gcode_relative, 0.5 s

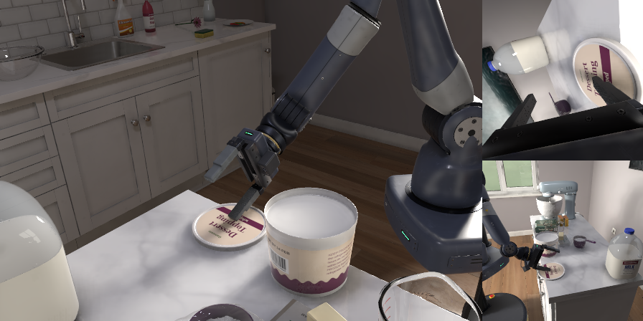R 541 127 73, 64 64 -43, -30 -30 -90, 108. Camera 526 815 487, -2 -89 -45, -100 5 -5

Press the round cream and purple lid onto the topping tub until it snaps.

G91 G1 X-33.2 Y-33.1 Z17.6 A4.9 B-5.1 C-0.3 S48.2
